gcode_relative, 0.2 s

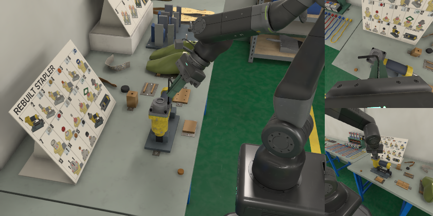R 415 -85 1003, 55 28 -79, 45 -89 0, 3. Base. Camera 261 821 1673, 15 -77 -62, -98 -20 1

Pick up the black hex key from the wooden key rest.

G91 G1 X-0.4 Y0.1 Z-2.1 A0.0 B-0.2 C-2.2 S0.0
